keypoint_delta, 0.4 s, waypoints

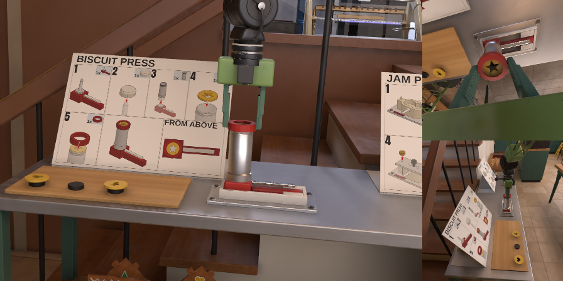R 75 215 1096, 0 100 0, 100 0 -7, 57. Base. Camera 373, 1 22 97, 100 -5 0

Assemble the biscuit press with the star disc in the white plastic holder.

R500500500528500538472500462 B500500500
